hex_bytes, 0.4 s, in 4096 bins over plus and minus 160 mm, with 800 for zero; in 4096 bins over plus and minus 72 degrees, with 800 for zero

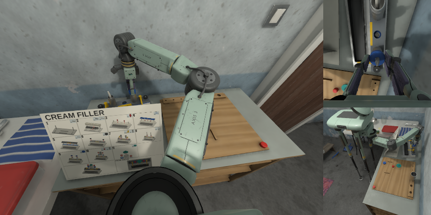R -171 402 516, -7 100 -3, -31 1 95, 39. Base. Head -7 47. Camera 1341, 0 73 68, 100 0 0

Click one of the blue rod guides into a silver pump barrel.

80880183E801790801FF9800800800800800
